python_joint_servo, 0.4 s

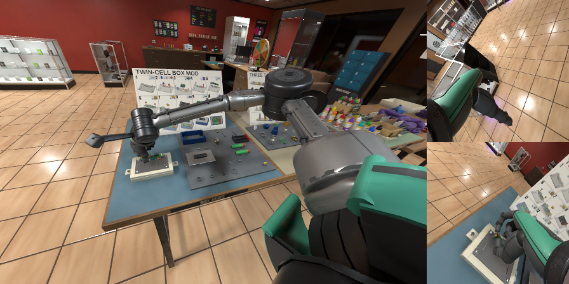R joints 116 44 -115 110 57 -64 85, 559 -132 34, 5 0 -100, 99 -11 5, 3, tips 13 33 106, 24 59 108, 7 44 73, -10 41 65, -22 40 59. L joints 110 68 -61 106 69 -111 58, 477 360 298, 0 0 -100, -85 -53 0, 96, tips 15 12 123, 21 -106 124, 4 -106 125, -13 -107 122, -28 -104 102. Torso joints 232. Base. Head -40 30. Camera 131 -58 398, 58 -56 -59, -64 -76 9
right.servo_j([2.029, 0.761, -2.010, 1.928, 0.987, -1.123, 1.476])
right.gripper.move(0.003)
right.move_thumb(0.013, 0.033, 0.106)
right.move_index(0.024, 0.059, 0.108)
right.move_middle(0.007, 0.044, 0.073)
right.move_ring(-0.010, 0.041, 0.065)
right.move_little(-0.022, 0.040, 0.059)
left.servo_j([1.921, 1.183, -1.071, 1.850, 1.204, -1.946, 1.009])
left.gripper.move(0.096)
left.move_thumb(0.015, 0.012, 0.123)
left.move_index(0.021, -0.106, 0.124)
left.move_middle(0.004, -0.106, 0.125)
left.move_ring(-0.013, -0.107, 0.122)
left.move_little(-0.028, -0.104, 0.102)
torso.move(0.232)
base.move(0.000, 0.000, 0.000)
head.move(-0.704, 0.522)

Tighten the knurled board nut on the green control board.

right.gripper.move(0.000)
right.move_thumb(0.014, 0.041, 0.105)
right.move_index(0.023, 0.049, 0.105)
right.move_ring(-0.010, 0.041, 0.064)
